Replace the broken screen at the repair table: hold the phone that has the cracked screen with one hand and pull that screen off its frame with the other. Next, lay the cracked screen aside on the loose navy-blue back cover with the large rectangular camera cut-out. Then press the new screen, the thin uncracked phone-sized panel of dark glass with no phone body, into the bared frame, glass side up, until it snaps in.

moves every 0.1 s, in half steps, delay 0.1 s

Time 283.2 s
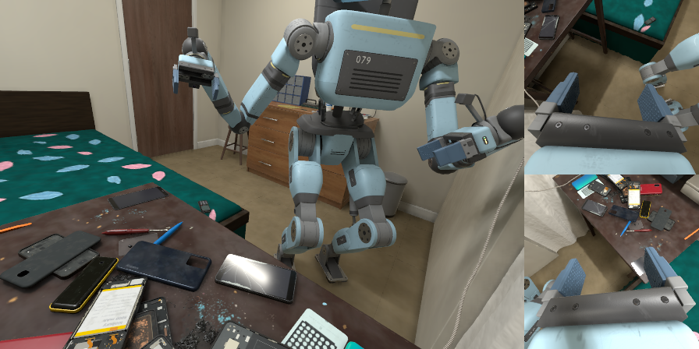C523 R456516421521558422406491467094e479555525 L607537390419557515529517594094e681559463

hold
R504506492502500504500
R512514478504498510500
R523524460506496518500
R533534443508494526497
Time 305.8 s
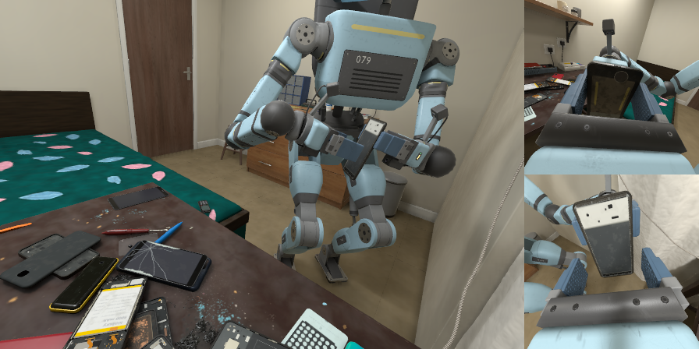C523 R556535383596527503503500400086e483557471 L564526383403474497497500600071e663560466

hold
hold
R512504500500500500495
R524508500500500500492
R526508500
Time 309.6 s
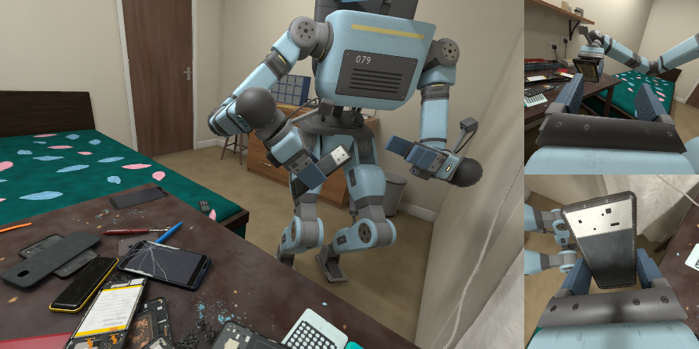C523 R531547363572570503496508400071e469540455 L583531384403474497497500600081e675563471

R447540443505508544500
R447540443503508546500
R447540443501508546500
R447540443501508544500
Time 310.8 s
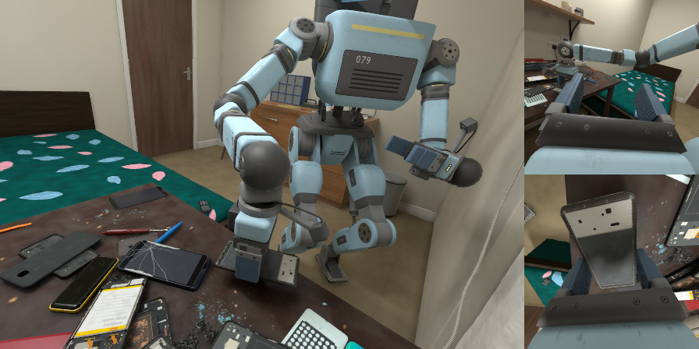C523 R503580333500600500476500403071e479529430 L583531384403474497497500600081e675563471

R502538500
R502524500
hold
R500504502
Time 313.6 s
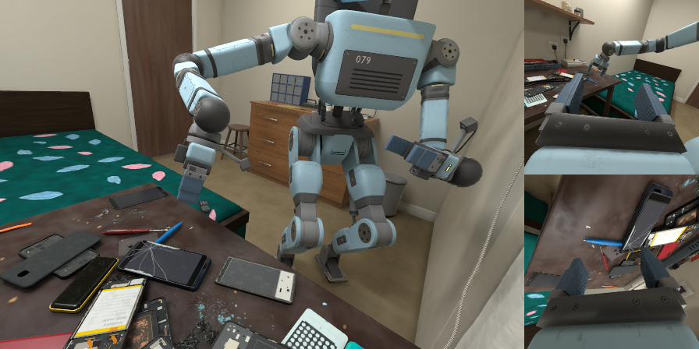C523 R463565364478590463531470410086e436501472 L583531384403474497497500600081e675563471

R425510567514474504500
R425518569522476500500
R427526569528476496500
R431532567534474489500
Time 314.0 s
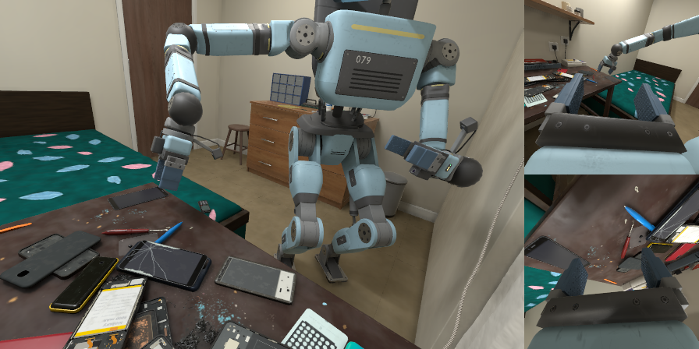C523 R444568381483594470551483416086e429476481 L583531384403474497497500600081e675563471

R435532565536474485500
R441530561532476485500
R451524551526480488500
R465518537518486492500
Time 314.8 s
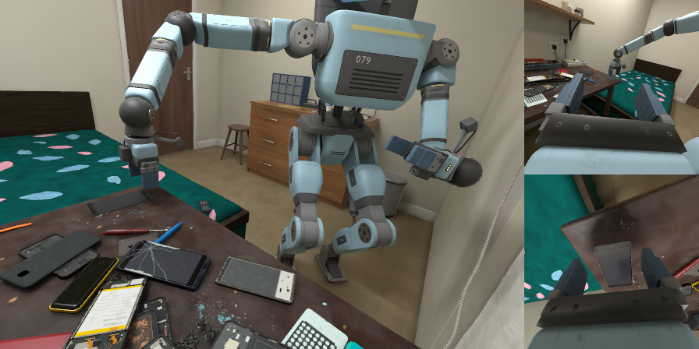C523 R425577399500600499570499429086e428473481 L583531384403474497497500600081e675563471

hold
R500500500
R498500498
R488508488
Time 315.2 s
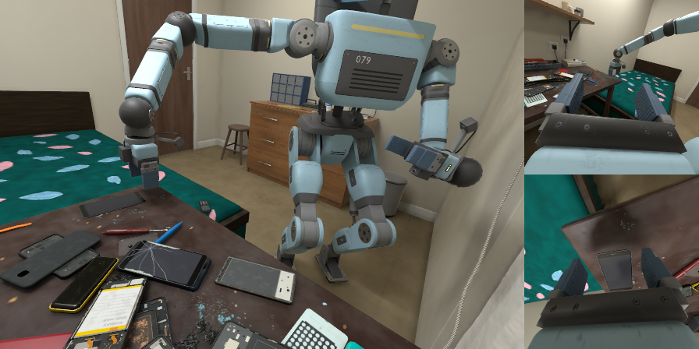C523 R425577399500600500570500429086e428473481 L583531384403474497497500600081e675563471

R476516476
R467524465
R461528459
R465534465
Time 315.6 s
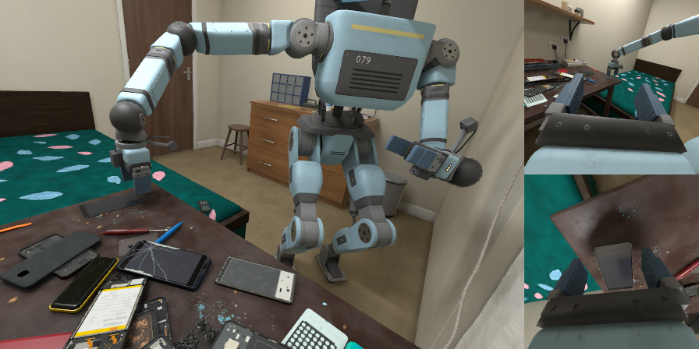C523 R420580394500600500570500429086e429483480 L583531384403474497497500600081e675563471

R476538472
R488532486
R496522496
R500510500
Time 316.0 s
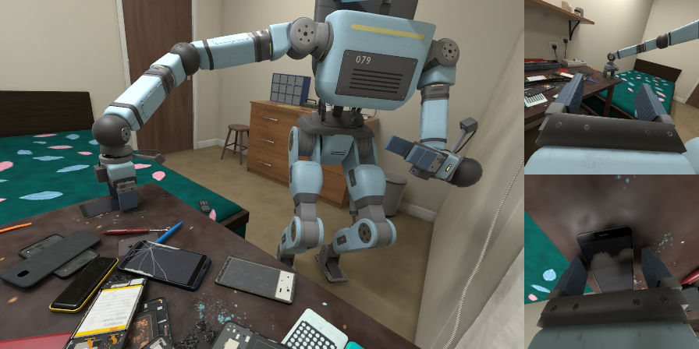C523 R415588388500600500570500429086e433497476 L583532384403474497497500600081e675563471

hold
hold
R500502500500500500491
hold
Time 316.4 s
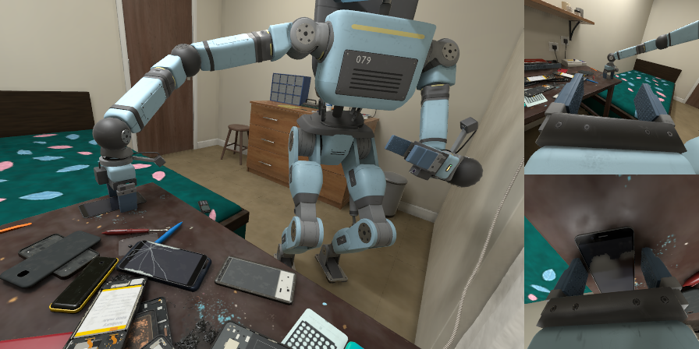C523 R415588388500600500570500429086e433497476 L583531384403474497497500600081e675563471

R500500500500502500460
R500500500500500500460
R500500500500500500490
R500500500500500500490
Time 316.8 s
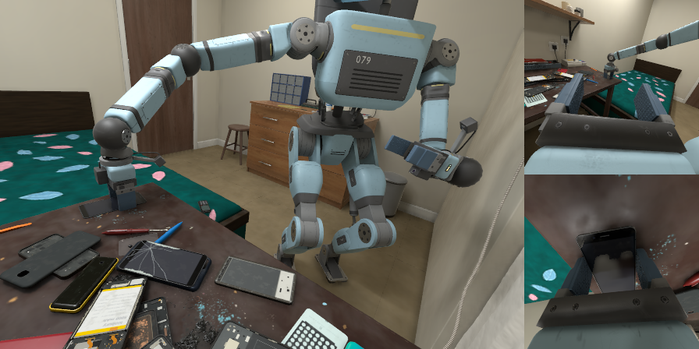C523 R415588388500600500570500428071e433497476 L583531384403474497497500600081e675563471

R500500500500500500490
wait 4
R500488500
R500474500
R500460500
R500456500
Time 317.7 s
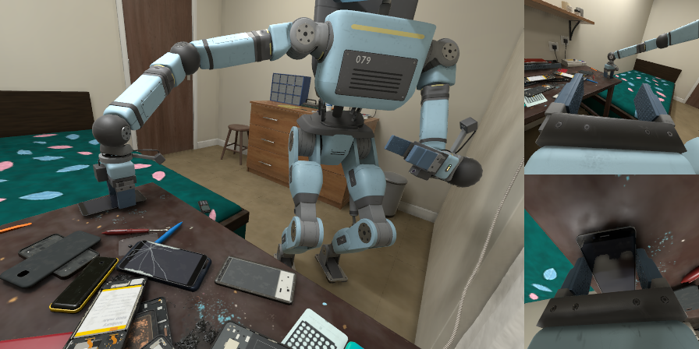C523 R415586388500600500570500428071e432494476 L583531384403474497497500600081e675563471

R500462500
R500476500
R500488500
hold
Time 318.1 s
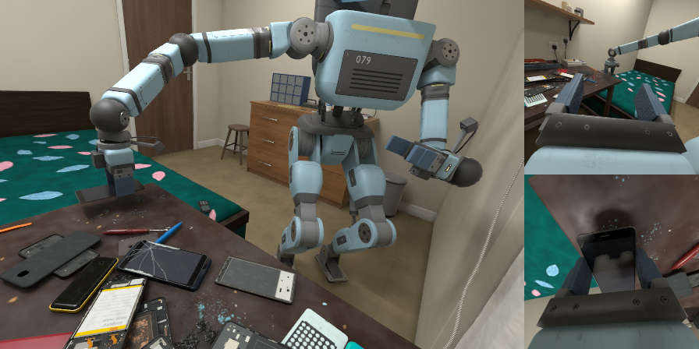C523 R415578388500600500570500428071e431489478 L583531384403474497497500600081e675563471

hold
R512496490496490502500
R528492478490478506500
R547486465486466510500
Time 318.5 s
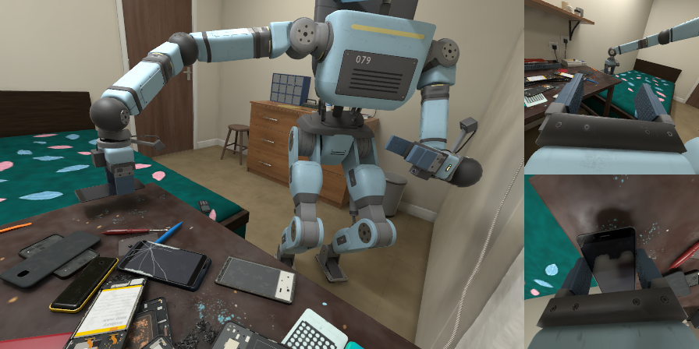C523 R416577387499600499572500431071e431488478 L583531384403474497497500600081e675563471

R561482455482456512500
R571480449480448516500
R577478445478444522500
R579476443478444524500
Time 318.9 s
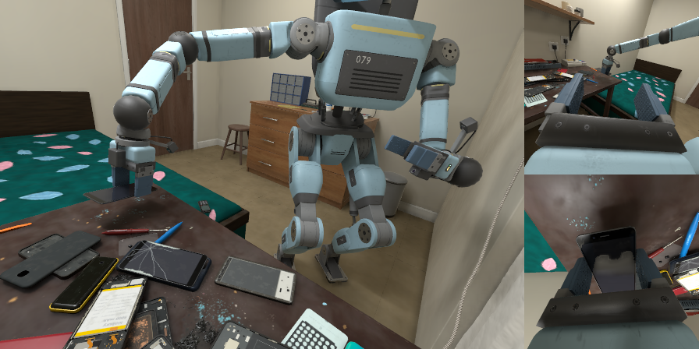C523 R429573378492598484590500457071e431488477 L583531384403474497497500600081e675563471

R581478441482444526500
R583482441486444528500e514534474
R583484441491444530500
R585488441499442530500
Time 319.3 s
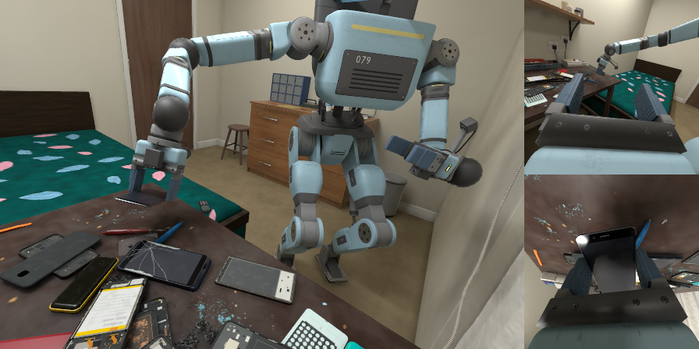C523 R449568364483592464598520504071e434496472 L583531384403474497497500600081e675563471

R589496442506442528500
R589504442512444522500
R589512444520444518500
R585520449528444512500
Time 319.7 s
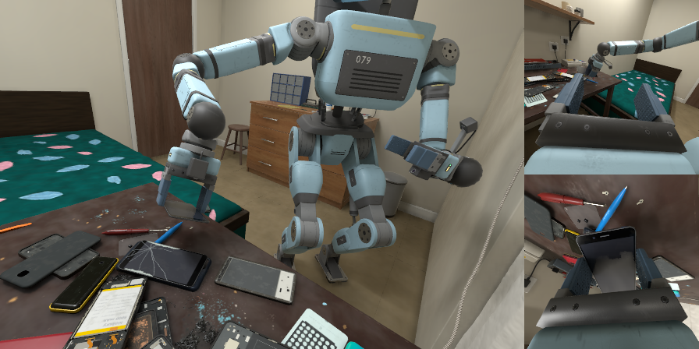C523 R467567353482590461584535542071e440505463 L583531384403474497497500600081e675563471

R583526451534446505500
R581530455536446499500
R579530459536448495500
R571528463532452493500
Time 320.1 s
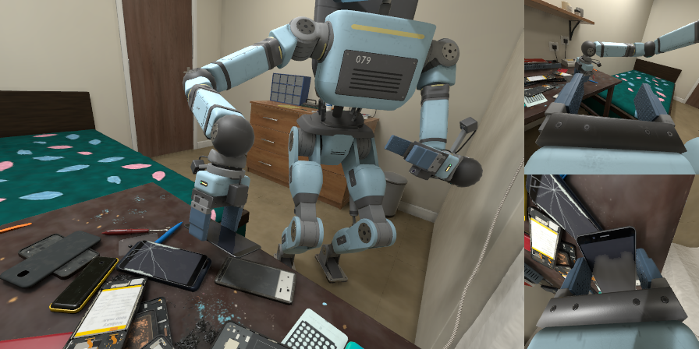C523 R486573342490597478556524580071e454515445 L583531384403474497497500600081e675563471

R561526467528458494500
R544518477520470494500
R530510485512480494500
R514504494506490496500
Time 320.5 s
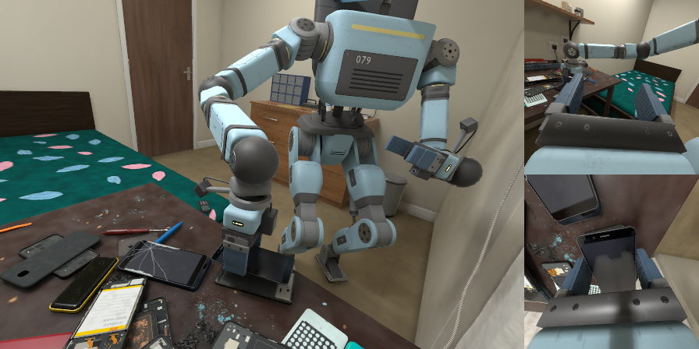C523 R500579335499600498527502596071e470518429 L583532384403474497497500600081e675563471

hold
R500500500
hold
R500502500
R500512498
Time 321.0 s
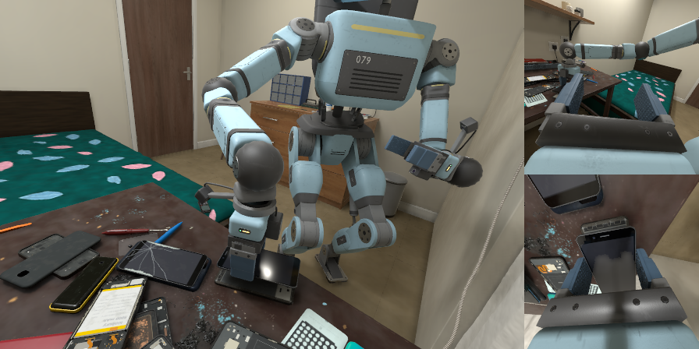C523 R501579334500600500524500597071e471518429 L583531384403474497497500600081e675563471

R498524498
R496530498
R498530498
R500524498
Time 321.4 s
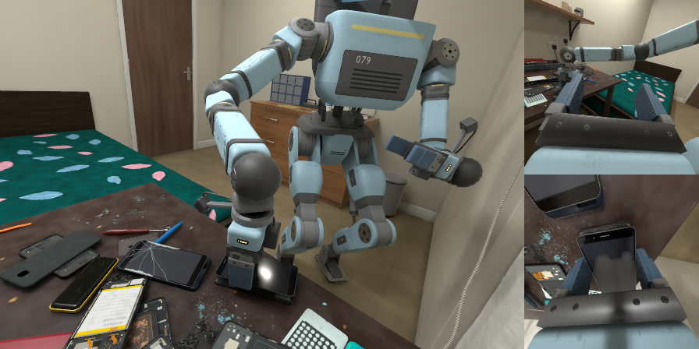C523 R501584334500600500524500597071e473520428 L583531384403474497497500600081e675563471

R500514500
R500506500
hold
hold
R500504500500498500510
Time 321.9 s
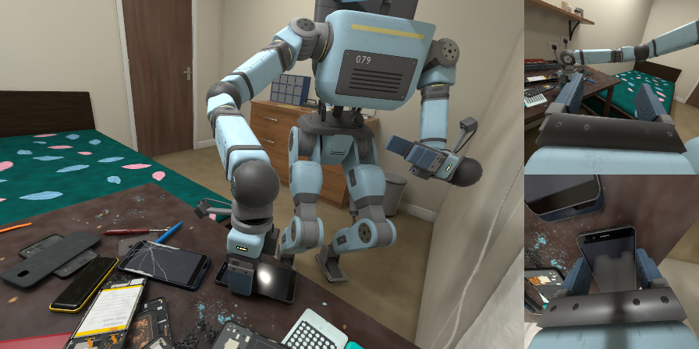C523 R501587333500600500524500597071e474521428 L583531384403474497497500600081e675563471

R500504500500498500505
hold
hold
hold
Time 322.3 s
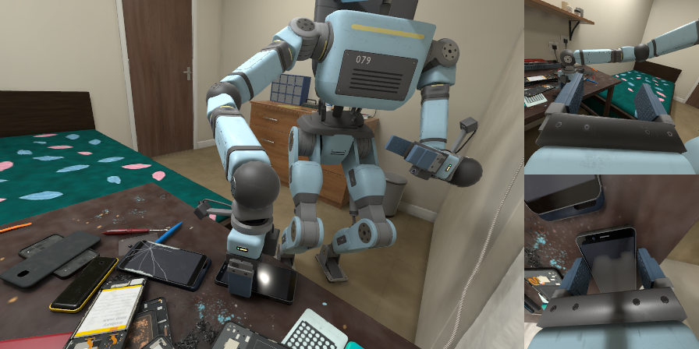C523 R501587333500600500523500597076e474521428 L583532384403474497497500600081e675563471

hold
R500490500
R500480500500500500487
R510486498
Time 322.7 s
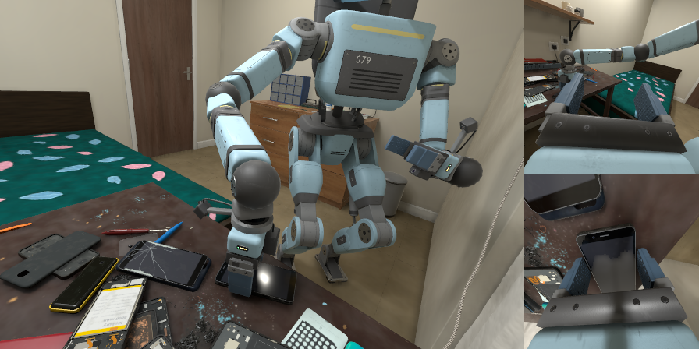C523 R501585333500600500524500597076e473520428 L583531384403474497497500600081e675563471

R522496494500500500476
R526502492
R522502494
R512504498
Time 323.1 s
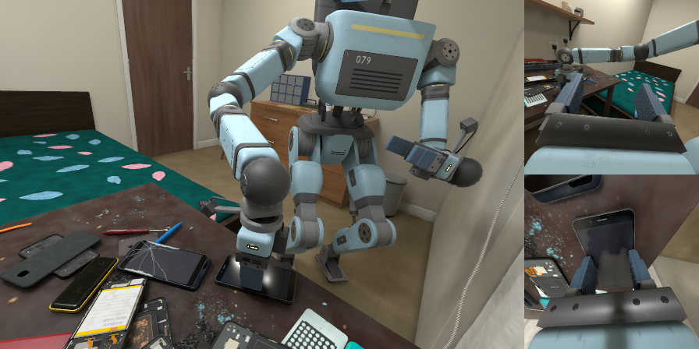C523 R505585332500600500524500597052e475521427 L583532384403474497497500600081e675563471

R504506500
R500510500
R500514500
R500514500
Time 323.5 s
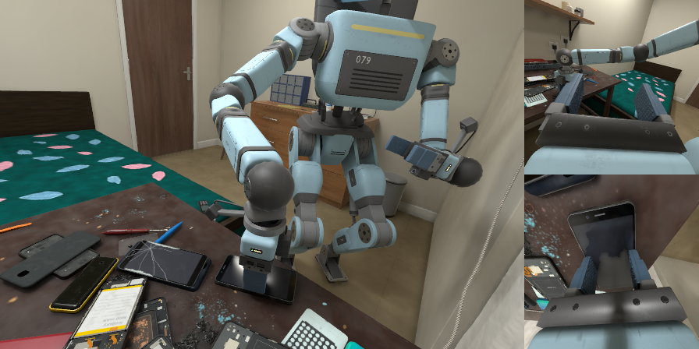C523 R506586332500600500524500597052e477521426 L583531384403474497497500600081e675563471

R500522500
R500528500
R500532500502500500500
R500534500
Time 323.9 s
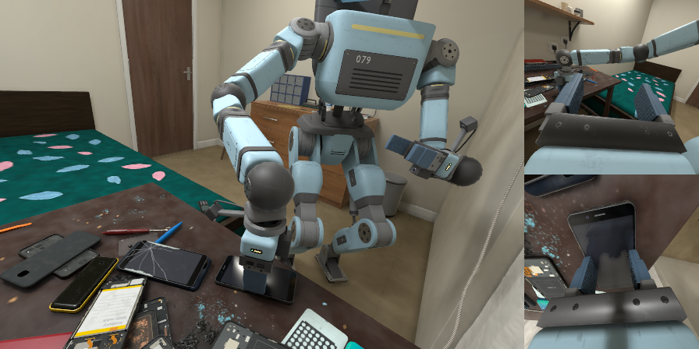C523 R506586332500600500524500597052e477522426 L584531384403474497497501600081e675563471

hold
hold
R500518500e496498500
R500504500500500500509
R500482500
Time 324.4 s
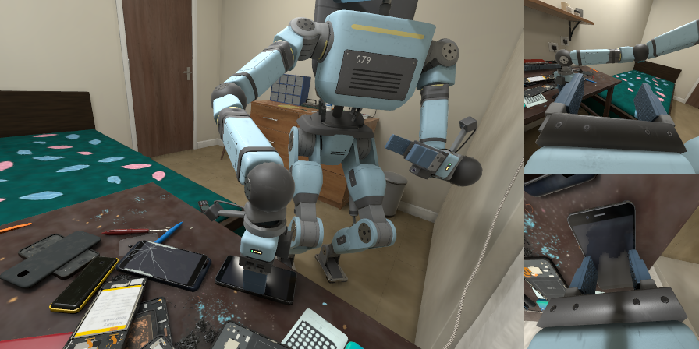C523 R506586332500600500524500597052e476521426 L583531384403474497497500600081e675564471

R502458504498500500522
R504440524486500502500
R507434548472500504510
R509434566462500507500
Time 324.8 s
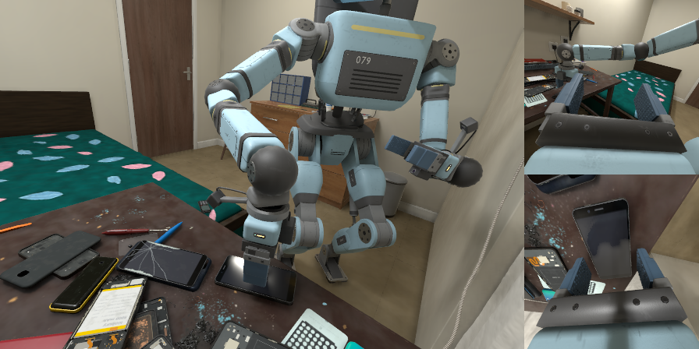C523 R507578334499600495524505597074e471519429 L583531384403474497497500600081e675564471

R511436574456500507508
R511442570458500507500
R511450562464500507503
R509464546472500504500
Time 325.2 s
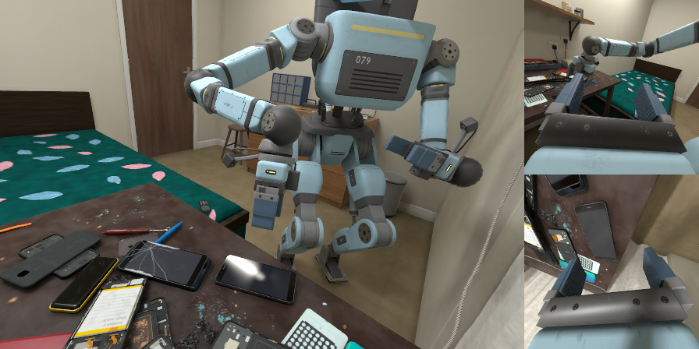C523 R509563351494592462523539589094e450512449 L583531384403474497497500600081e675564471

R507476530482500500500
R502488514492500500500
R500498504
hold
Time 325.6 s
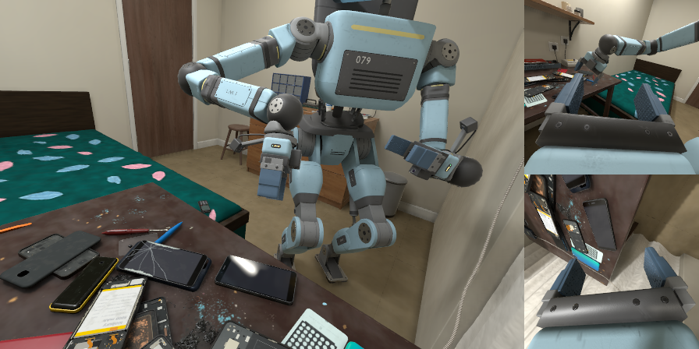C523 R510558357492587451522549584094e446510453 L583531384403474497497500600081e675564471

hold
hold
hold
hold
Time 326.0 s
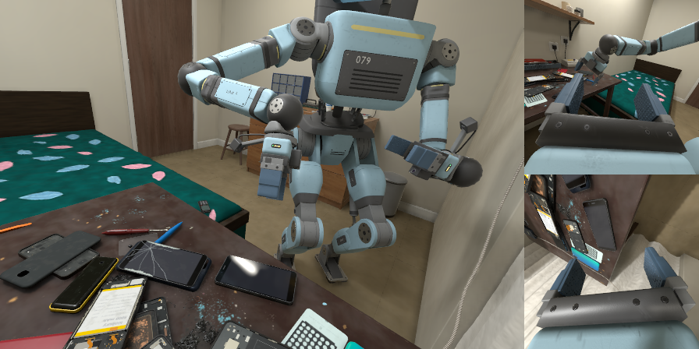C523 R510558357492587451522549584094e447510453 L583531384403474497497500600081e675564471

hold
hold
hold
hold
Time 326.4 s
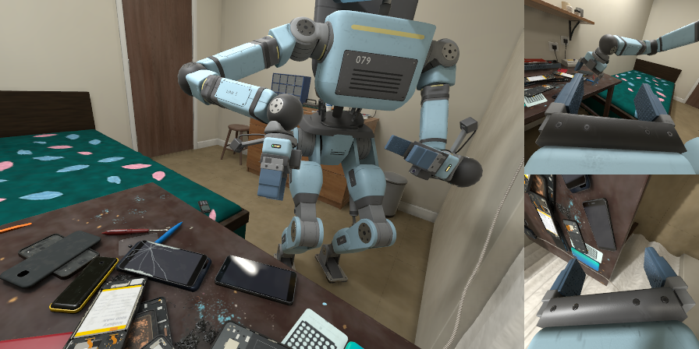C523 R510558357492587451522549584094e447510453 L583531384403474497497500600081e675564471

done
